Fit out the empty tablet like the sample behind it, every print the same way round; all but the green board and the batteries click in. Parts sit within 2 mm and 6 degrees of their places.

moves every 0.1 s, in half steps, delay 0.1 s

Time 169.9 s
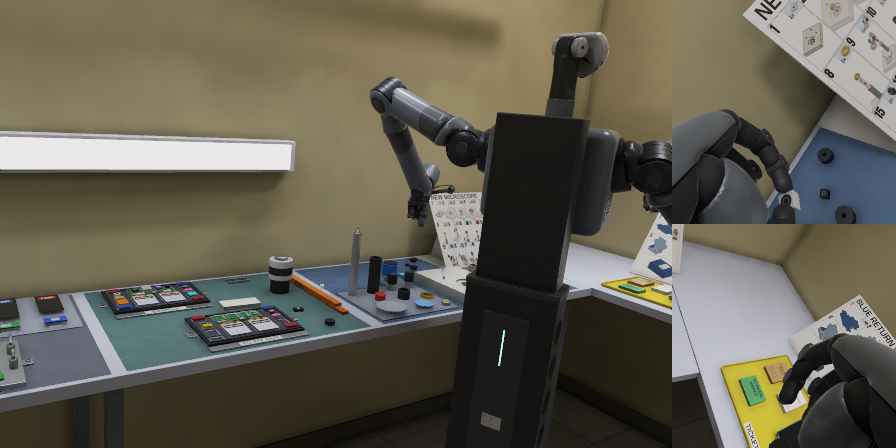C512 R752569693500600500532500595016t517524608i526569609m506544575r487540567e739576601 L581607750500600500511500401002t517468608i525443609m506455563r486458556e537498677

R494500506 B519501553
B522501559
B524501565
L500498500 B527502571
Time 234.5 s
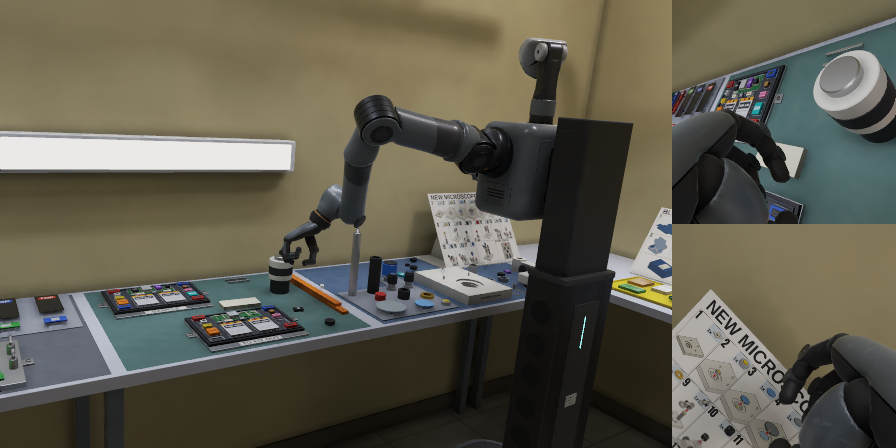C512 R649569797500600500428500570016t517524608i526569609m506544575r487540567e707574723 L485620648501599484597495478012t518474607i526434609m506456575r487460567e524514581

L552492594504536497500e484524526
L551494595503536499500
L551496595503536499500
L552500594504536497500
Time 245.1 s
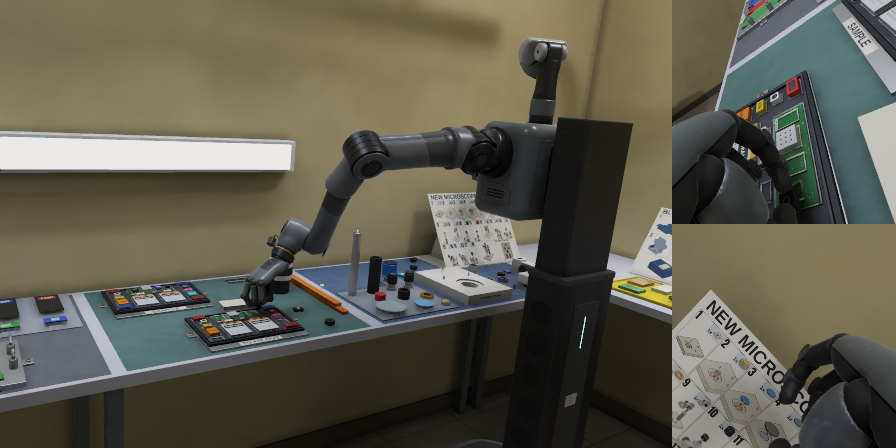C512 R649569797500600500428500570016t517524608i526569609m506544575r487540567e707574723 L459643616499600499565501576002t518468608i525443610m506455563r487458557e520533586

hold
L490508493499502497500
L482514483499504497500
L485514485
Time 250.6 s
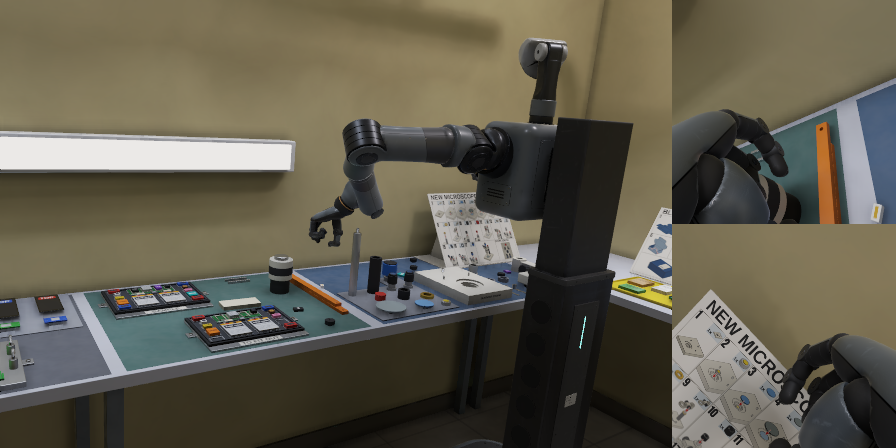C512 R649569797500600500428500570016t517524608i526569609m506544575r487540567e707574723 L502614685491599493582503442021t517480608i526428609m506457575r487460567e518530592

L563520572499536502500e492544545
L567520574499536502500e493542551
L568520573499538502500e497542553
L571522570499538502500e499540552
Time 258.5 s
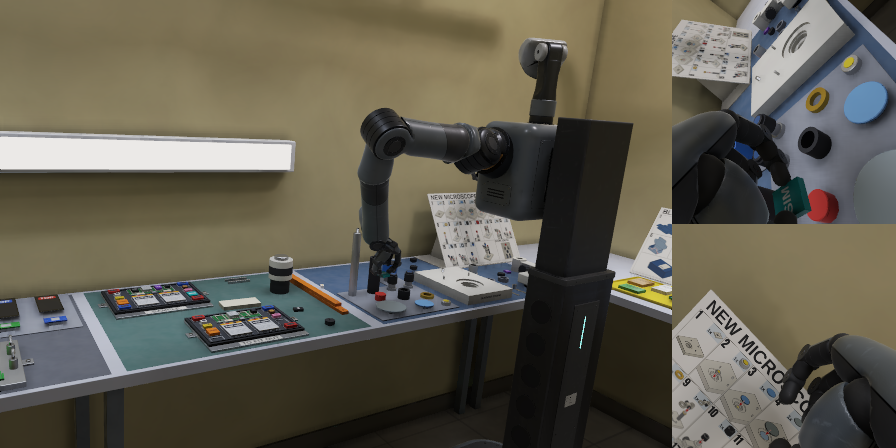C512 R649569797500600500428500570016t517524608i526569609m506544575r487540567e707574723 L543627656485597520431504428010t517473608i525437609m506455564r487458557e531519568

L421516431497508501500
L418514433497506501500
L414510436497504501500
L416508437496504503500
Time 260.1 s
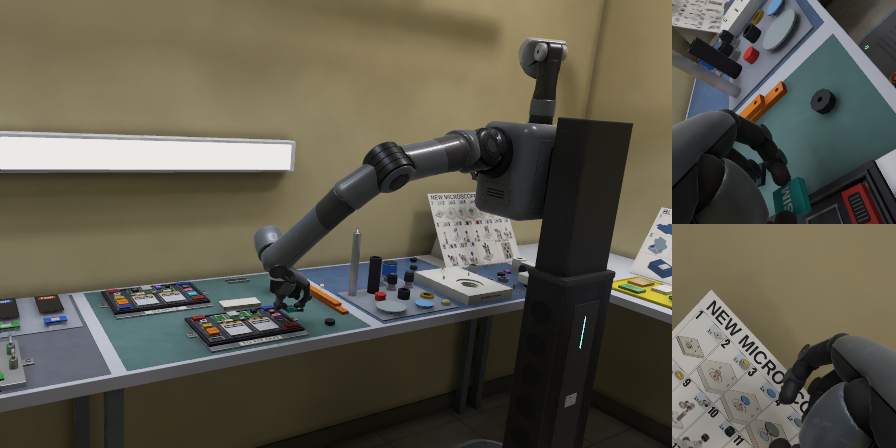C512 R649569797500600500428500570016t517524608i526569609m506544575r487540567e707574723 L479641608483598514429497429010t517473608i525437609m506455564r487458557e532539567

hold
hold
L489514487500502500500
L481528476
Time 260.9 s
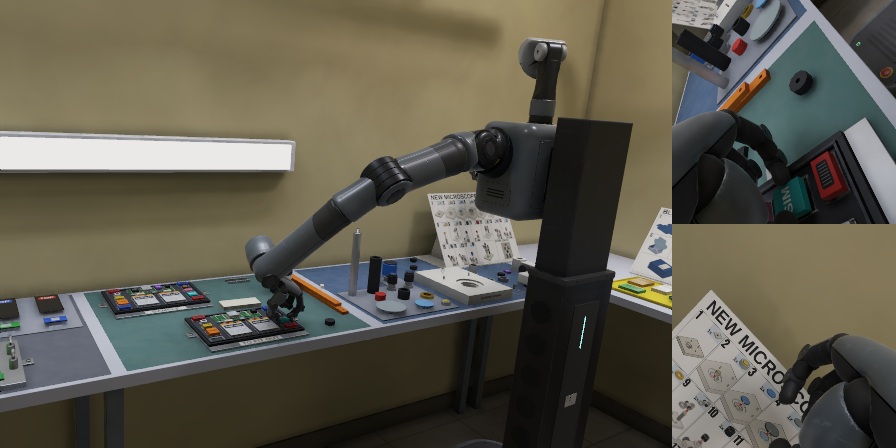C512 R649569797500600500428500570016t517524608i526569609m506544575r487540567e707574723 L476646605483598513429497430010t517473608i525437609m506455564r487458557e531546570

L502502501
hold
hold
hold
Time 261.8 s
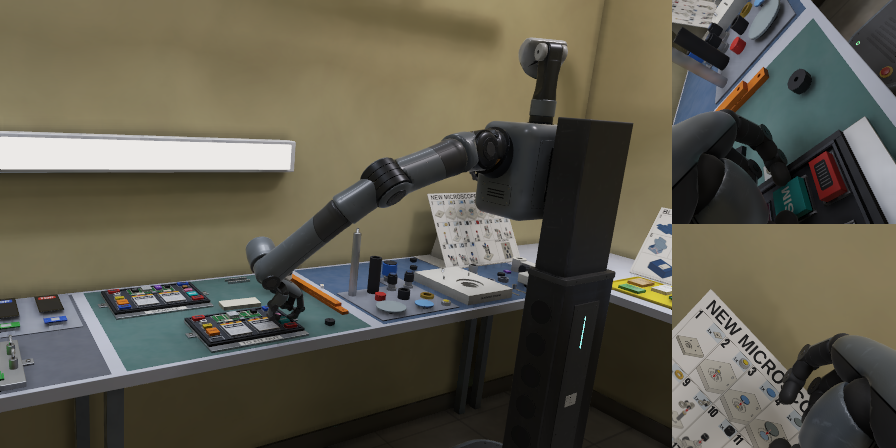C512 R649569797500600500428500570016t517524608i526569609m506544575r487540567e707574723 L477647605483598513429497430011t517473608i525437610m506455564r487458557e531546570

Lt499503500i500497500
Lt500503500i500496500m500500501
Li500494500m500500502r500501502
hold
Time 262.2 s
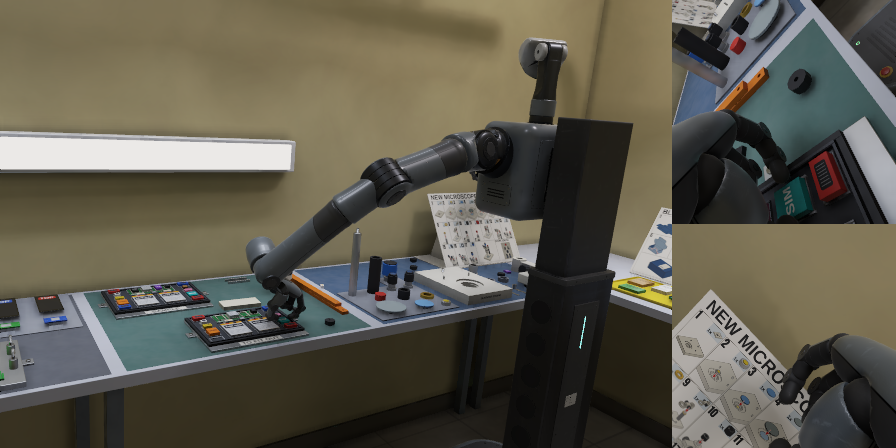C512 R649569797500600500428500570016t517524608i526569609m506544575r487540567e707574723 L477647605483598513429497430016t517477608i526432609m506455565r487458558e531546570

Li500496500
hold
L501492503
L501480507500498500500
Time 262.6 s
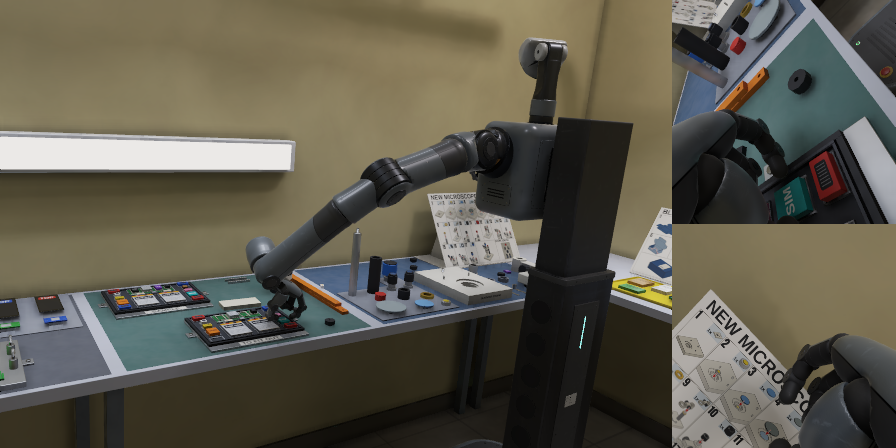C512 R649569797500600500428500570016t517524608i526569609m506544575r487540567e707574723 L477646605483598513429497430018t517477608i526429609m506455566r487459559e531546570

L502464522501492498500i500501500m500501503r500500503
L506448540501484498500i500502500m500501505r500501505
L512442558501476498500t500505500i500497500m500500506r500501505
L516446572502468496500m500500505r500501504
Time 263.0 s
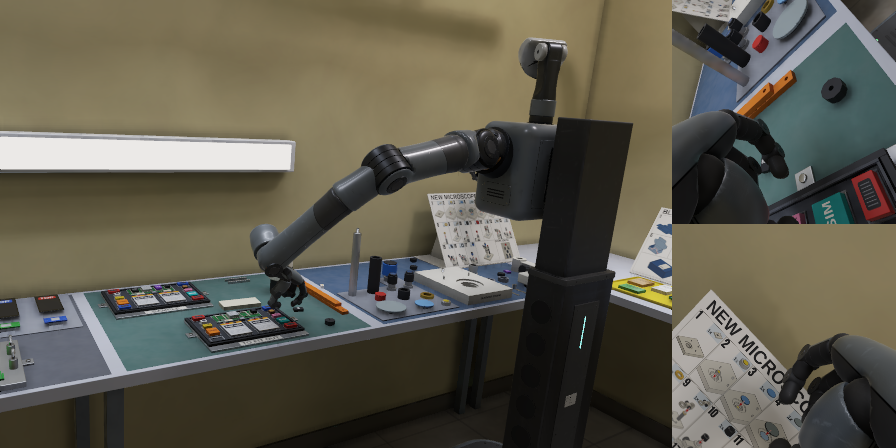C512 R649569797500600500428500570016t517524608i526569609m506544575r487540567e707574723 L478636613482598511437498422019t517478608i526429609m506456571r487460564e531535567

L518454580503464495500m500500504
L517460582503462495500r500500502
L517466579504462497500
L516470576504462497500
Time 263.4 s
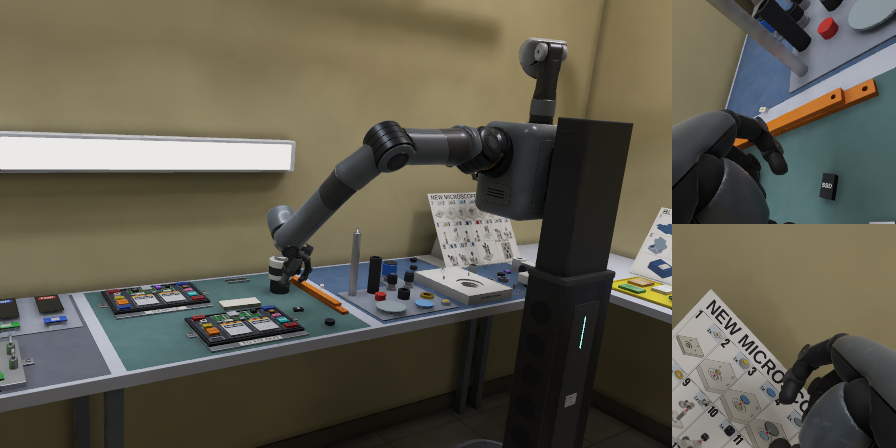C512 R649569797500600500428500570016t517524608i526569609m506544575r487540567e707574723 L481628631482598508461500408024t517482608i526426609m506456575r487460566e531524567

L518474573504462497500
L519474574504462497500
L519476574504462497500
L518478573504464497500
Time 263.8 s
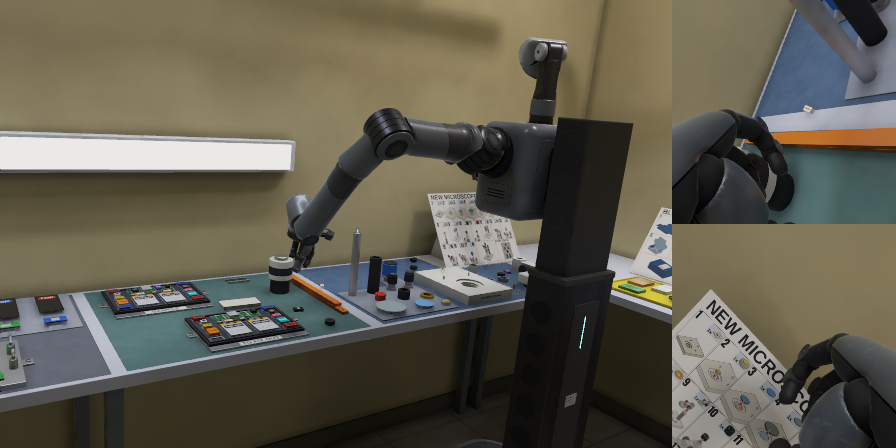C512 R649569797500600500428500570016t517524608i526569609m506544575r487540567e707574723 L485622647483598505490503401024t517482608i526426609m506456575r487460567e530518569

L519480571504464497500
L520480572504462497500
L520480572504462497500
L520480569503462499500
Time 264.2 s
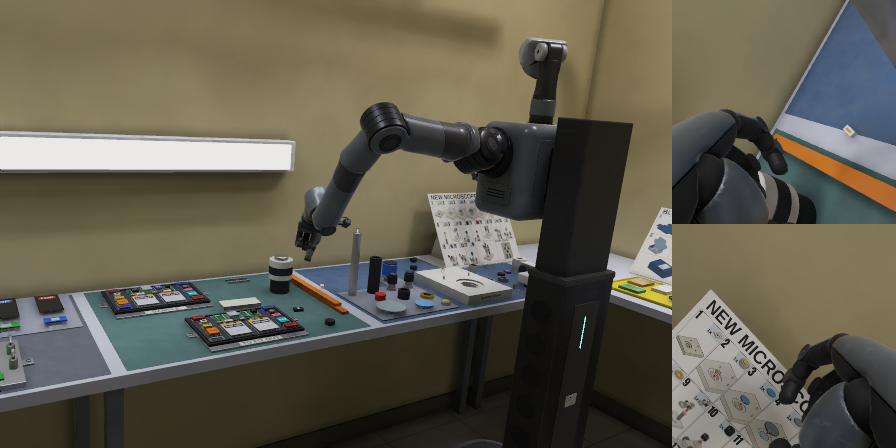C512 R649569797500600500428500570016t517524608i526569609m506544575r487540567e707574723 L489618662484599502518505402024t517482608i526426609m506456575r487460567e527516574

L520480568503462499500
L524482565504462497500
L525484563504462497500
L526484562503462499500
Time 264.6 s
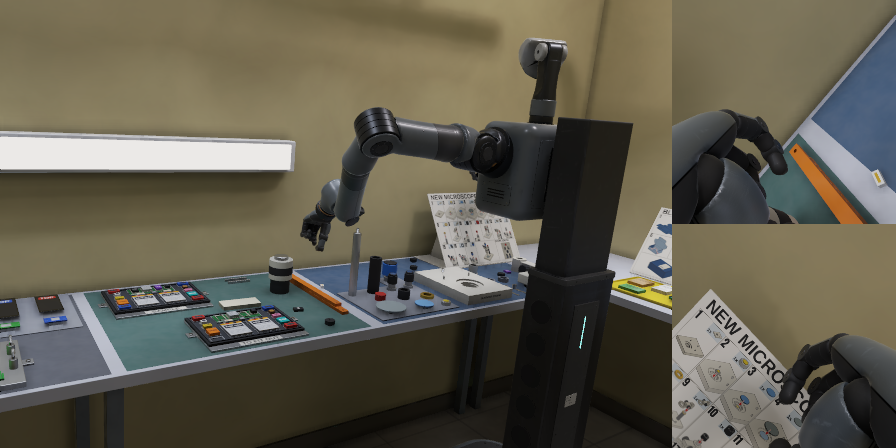C512 R649569797500600500428500570016t517524608i526569609m506544575r487540567e707574723 L494614677486599500545507411024t517482608i526426609m506456575r487460567e524523578

L528482563501464498500
L529484561501464498500
L530486559503462499500
L532488558504460497500
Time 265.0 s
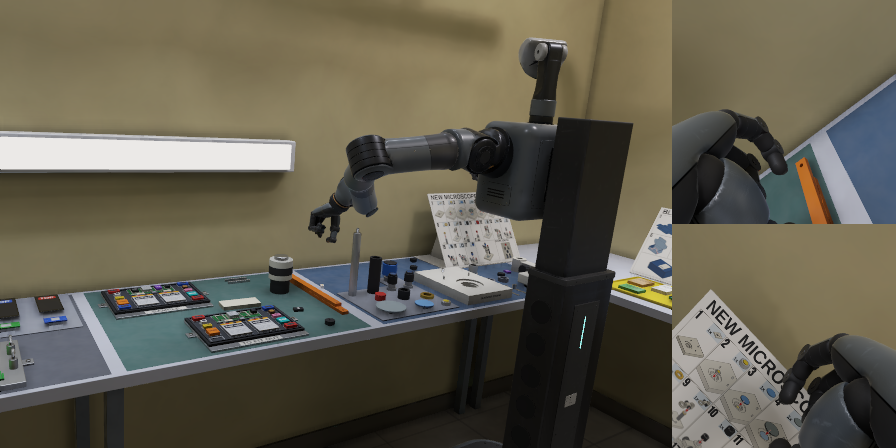C512 R649569797500600500428500570016t517524608i526569609m506544575r487540567e707574723 L500611690488599498568507427024t517482608i526426609m506456575r487460567e521539586

L535488557504462497500
L538490557504462497500
L540494553504462497500
L544496553504462497500
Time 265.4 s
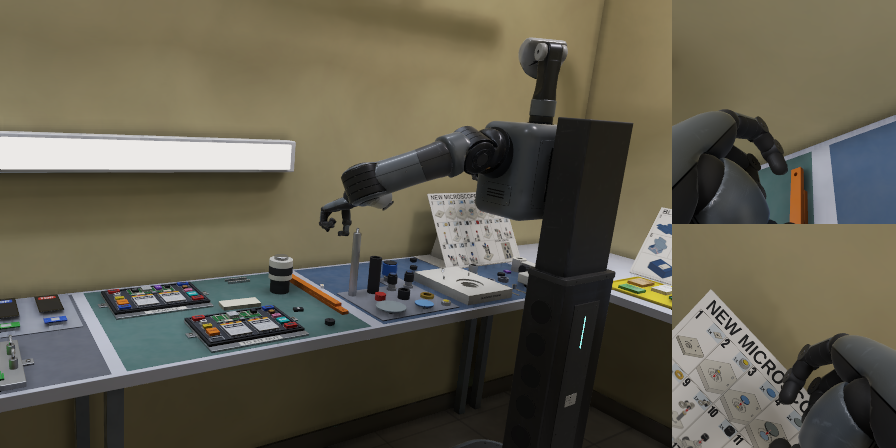C512 R649569797500600500428500570016t517524608i526569609m506544575r487540567e707574723 L509609703491600498587507450024t517482608i526426609m506456575r487460567e521555601

L546498554504462497500
L550500554506464497500
L558506554506464497500e528542588
L562510554507464495500e534538589
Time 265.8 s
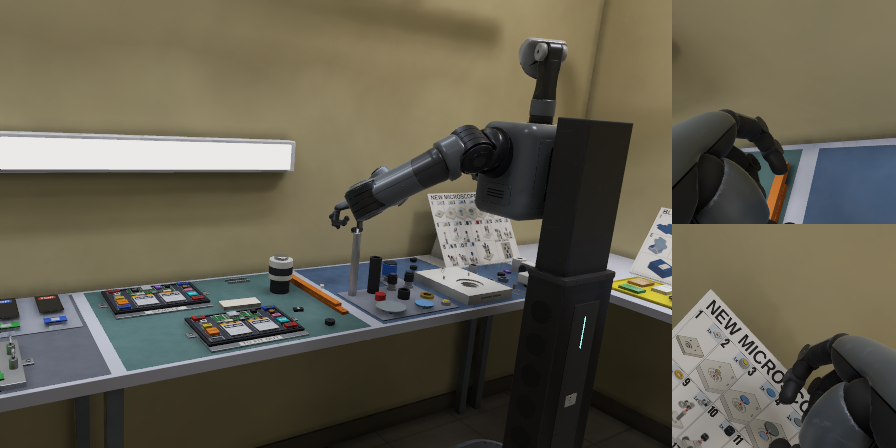C512 R649569797500600500428500570016t517524608i526569609m506544575r487540567e707574723 L520609715494600500597506477024t517482608i526426609m506456575r487460567e526567620

L566516554507464495500e545538585
L574522553509464496500e555538584
L580530554512464495500e561534580
L584536554512464495500e569530575
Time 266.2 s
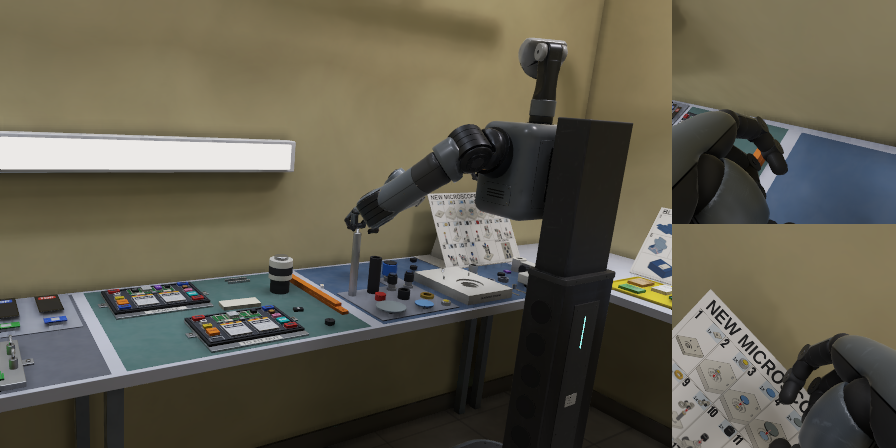C512 R649569797500600500428500570016t517524608i526569609m506544575r487540567e707574723 L536614727497600506600502504024t517482608i526426609m506456575r487460567e537575638

L583542553512466495500e574526569
L584552552511470497500e577522564
L577560550513472498500e578516558
L574566549513472498500e580508554
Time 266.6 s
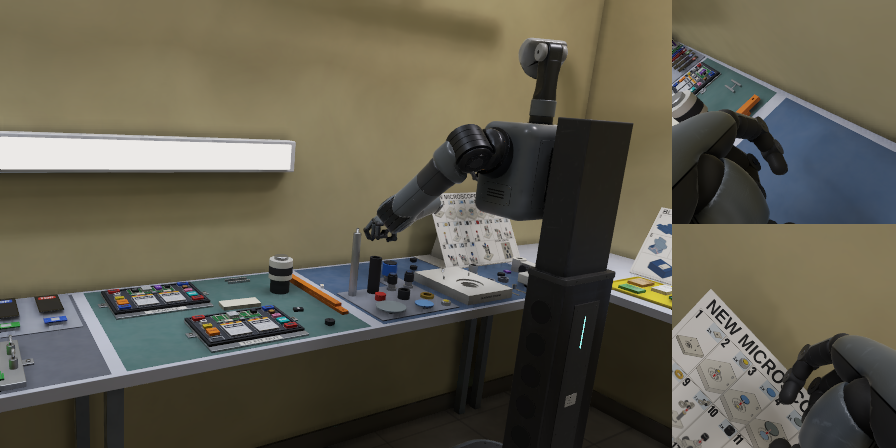C512 R649569797500600500428500570016t517524608i526569609m506544575r487540567e707574723 L553625739497599514596499528024t517482608i526426609m506456575r487460567e554579653

L565568544510476498500
L552568539509478500500
L536562531506482501500
L522548523504488500500
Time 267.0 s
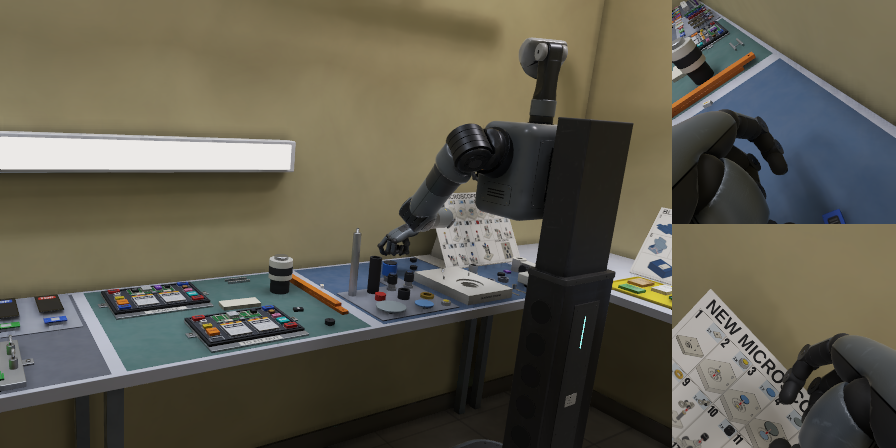C512 R649569797500600500428500570016t517524608i526569609m506544575r487540567e707574723 L565639748494598519590496544024t517482608i526426609m506456575r487460567e570578663

L510530515503494499500e523484524
L503514506e505490512
L498502499e498500504
L499500497500500500500e498502499
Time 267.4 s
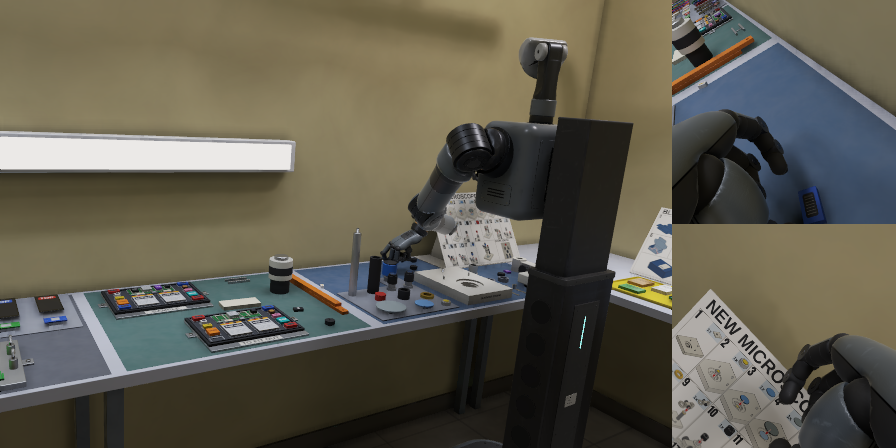C512 R649569797500600500428500570016t517524608i526569609m506544575r487540567e707574722 L566643750494598520588496546024t517482608i526426609m506456575r487460567e574576666

hold
hold
L495514513498502499500e508486515
L490528522e519474528
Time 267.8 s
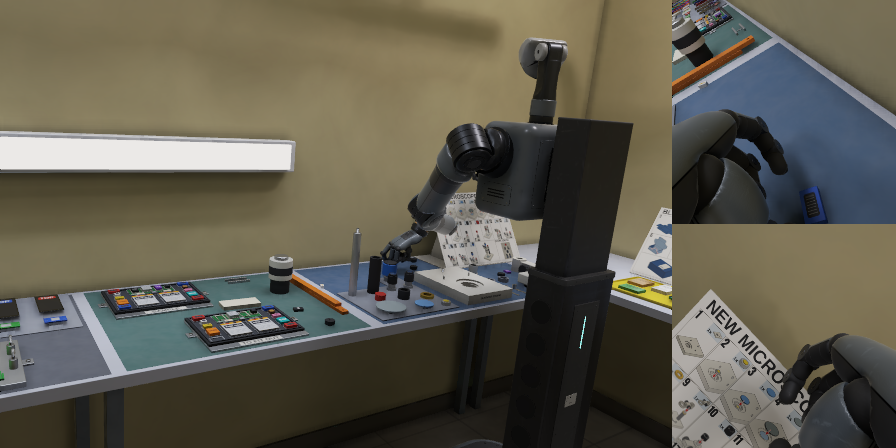C512 R649569797500600500428500570016t517524608i526569609m506544575r487540567e707574723 L566644751494598520589496546024t517482608i526426609m506456575r487460567e574575668

L492530516500502500500e520478522
L497524505e513490509
L500516500e509494505
L498510499e503496504
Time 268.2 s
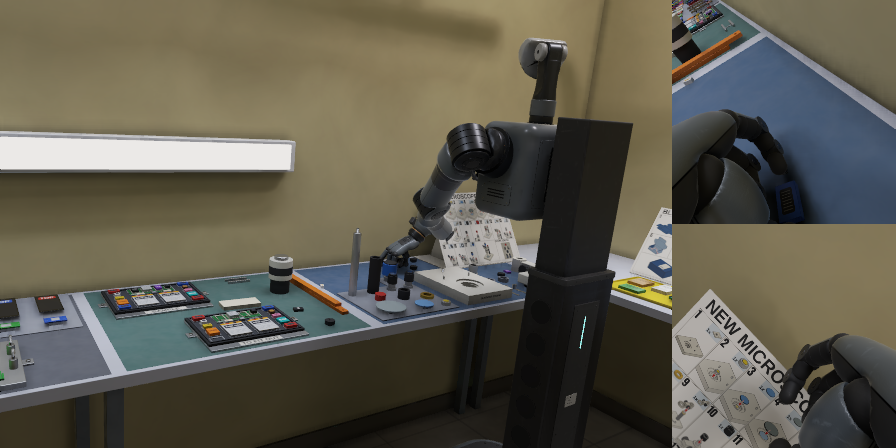C512 R649569797500600500428500570016t517524608i526569609m506544575r487540567e707574723 L565650753494598520589496545024t517482608i526426609m506456575r487460567e578572671

hold
hold
hold
Lt501497500i500503500
Lt501495500i500505500
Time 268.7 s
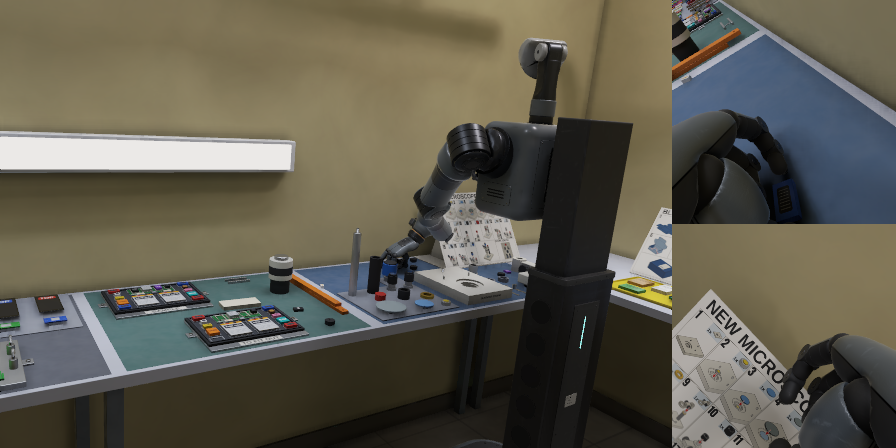C512 R649569797500600500428500570016t517524608i526569609m506544575r487540567e707574723 L565650753494598520589496545024t517482608i526426609m506456575r487460567e578572671

Li499505500
Lt500497500i500505500
Li500505500
Lt500498500i500505500
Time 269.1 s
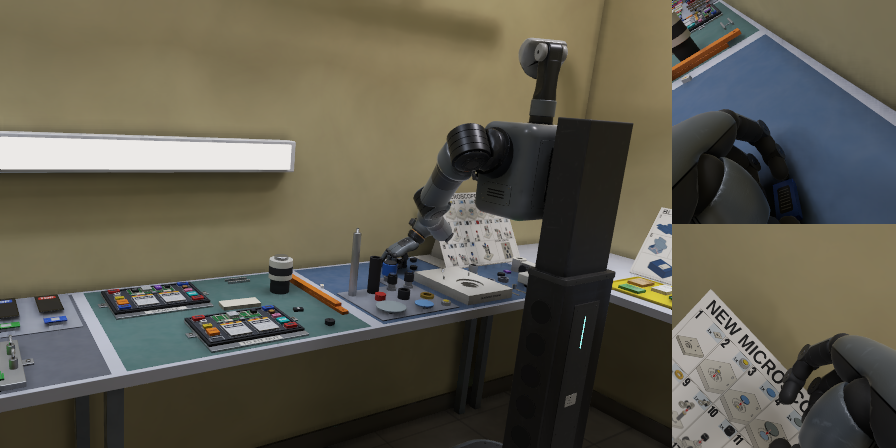C512 R649569797500600500428500570016t517524608i526569609m506544575r487540567e707574723 L565650753494598520589496545016t518477608i526432609m506456575r487460567e578572671

Lt500497500i500503500
Lt500499499i500502499
Lt500497498i500504497m500500497r500500498
Lt501495498i500506497r500500497
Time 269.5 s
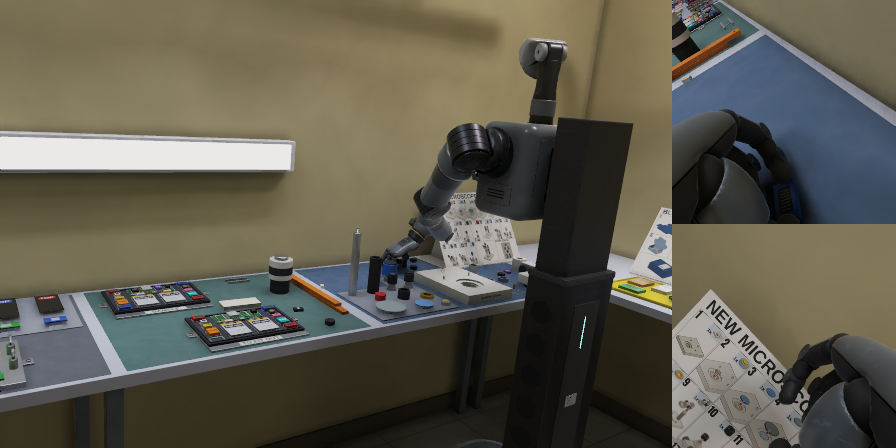C512 R649569797500600500428500570016t517524608i526569609m506544575r487540567e707574723 L565650753494598520589496545014t517476608i526435609m506456574r487460566e578572671

Lm500500497r500500497
L500494500t500494498i499508497m500500497r500500497
L500486500m500500497r500500497e482496499
L501478498m500500497r500500497e469494499
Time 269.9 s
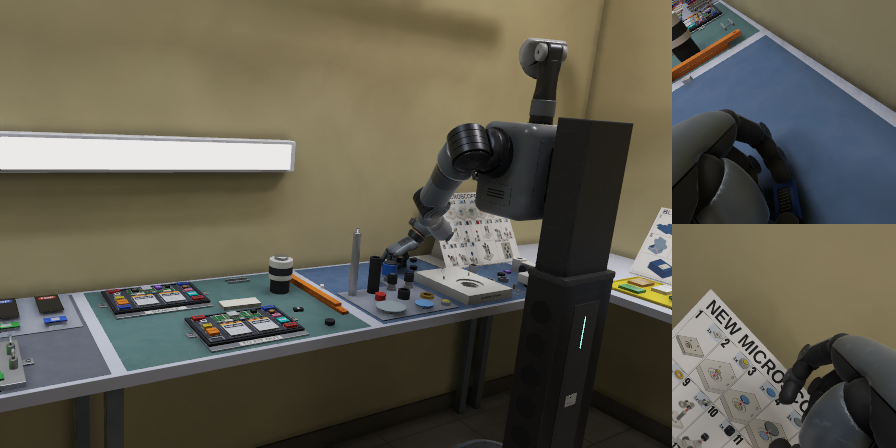C512 R649569797500600500428500570016t517524608i526569609m506544575r487540567e707574723 L565649753494598520589496545013t517475608i526435609m506456570r487460562e576571671

L503472495e466496495
L503470495t501494498m500500497r500500497
L503472495
L502482496m500500497r500499498
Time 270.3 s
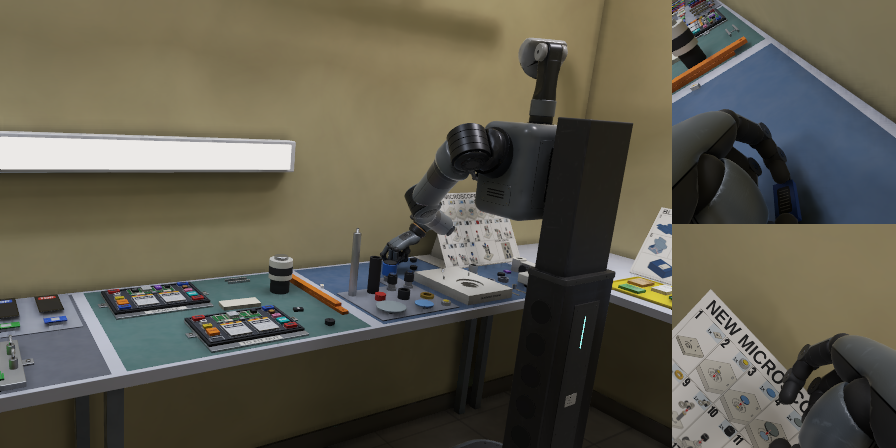C512 R649569797500600500428500570016t517524608i526569609m506544575r487540567e707574723 L565643752494598520589496545013t517475608i526435609m506456566r487460559e570571670

hold
hold
Lm500499499r500499499
R501502498500498500500t500497500i500503500
R500514496500492500500t500496500i500504500
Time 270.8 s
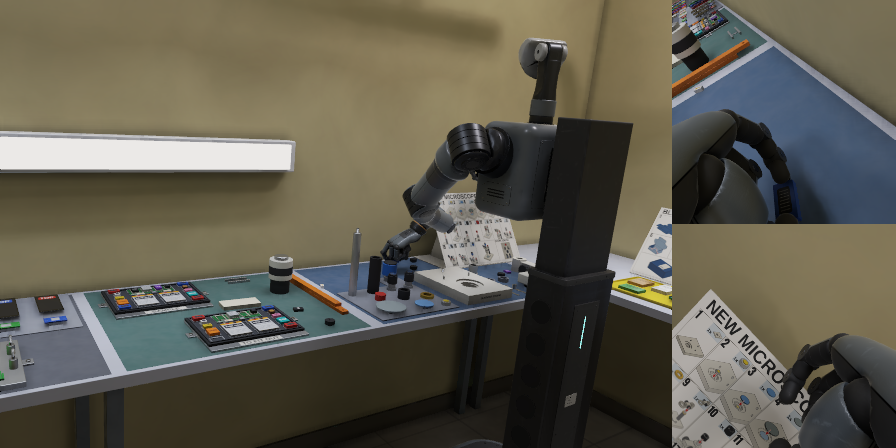C512 R649569797500600500428500569017t517523608i526569609m506544575r487540567e707574722 L565642752494598520589496545013t517475608i526435609m506455564r487458557e569571670

R498532490500482500500
R493548483501472498500i500502500
R490560476499466497500
R487562468499462497500
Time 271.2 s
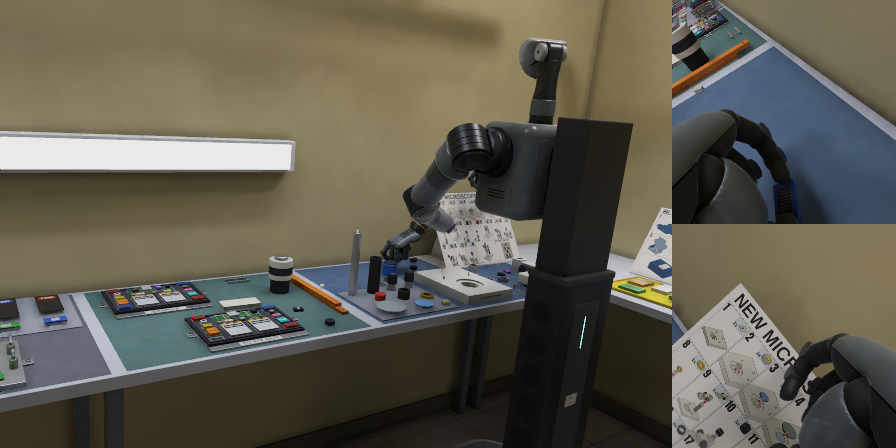C512 R648579794501600500416501555022t517520608i526573609m506544575r487540567e709577719 L565642752494598520589496545013t517475608i526435609m506455564r487458557e569571670

R485560465500462496500
R481556463503462495500
R481552463502462496500
R483550464500462496500
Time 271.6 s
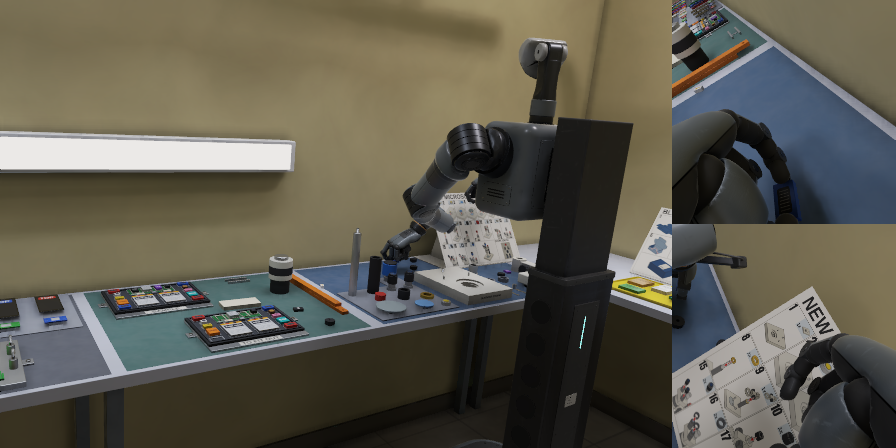C512 R644591786504600502404503528022t517520608i526573609m506544575r487540567e711580714 L565642752494598520589496545013t517475608i526435609m506455564r487458557e569571670

R484546466500462496500
R487544468502462496500 Lt502494497r500499499
R492542473502464496500
R494538477501464498500
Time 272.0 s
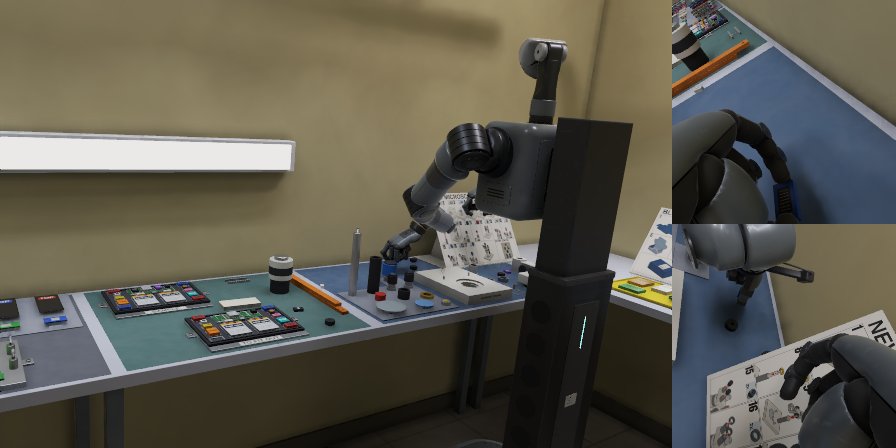C512 R642601779507600505400507500022t517520608i526573609m506544575r487540567e712581712 L565642752494598520589496545013t517475608i526434609m506455564r486457556e569571670

R496536478501462498500
R499536481501462498500
R501536485500462500500
R503534486500462500500
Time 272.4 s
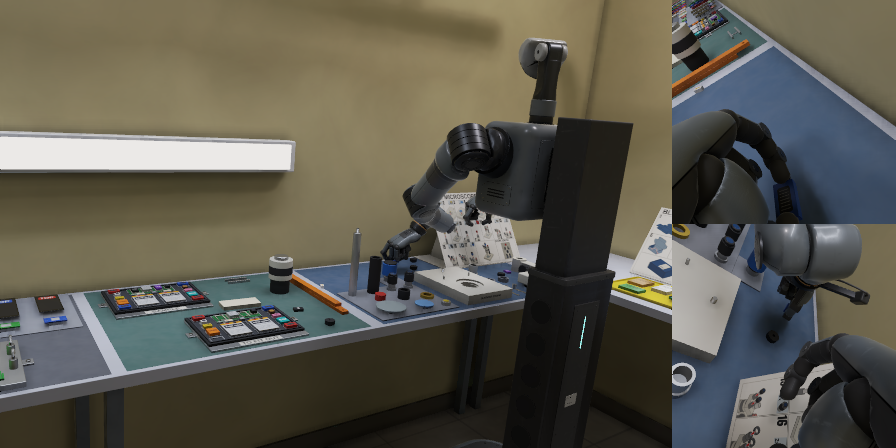C512 R641609775505600508404507472022t517520608i526573609m506544575r487540567e712580713 L565642752494598520589496545013t517475608i526434609m506455564r486457556e569571670

R507532488500462500500
R510530490500462500500
R511530492499462502500
R514532491497462501500
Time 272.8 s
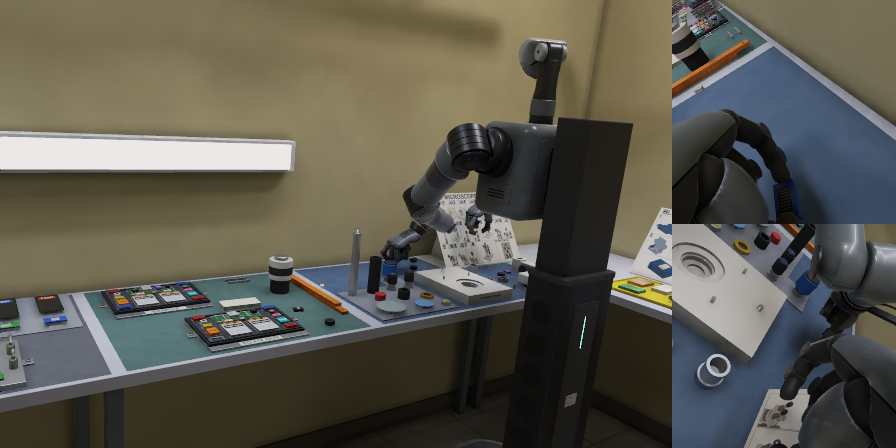C512 R643616773503600509416507446022t517520608i526573609m506544575r487540567e712579715 L565642752494598520589496545013t517475608i526434609m506455564r486457556e569571670

R515532492498462499500
R519530494498462499500
R522530496497462501500
R526530498497462501500
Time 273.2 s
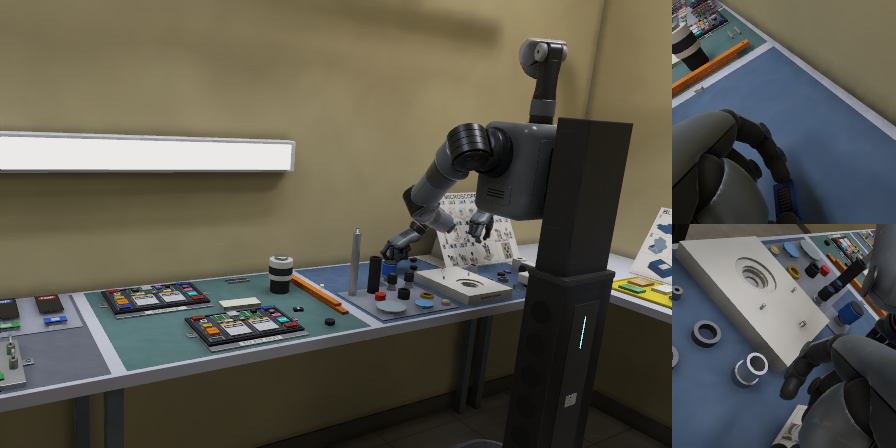C512 R647623772500600508435506424022t517520608i526573609m506544575r487540567e711577718 L565642752494598520589496545013t517475608i526434609m506455564r486457556e569571670

R528532499496462500500e500480521
R530532498496464498500e502478522
R534530500496464498500e504474522
R537532499496462498500e501474523
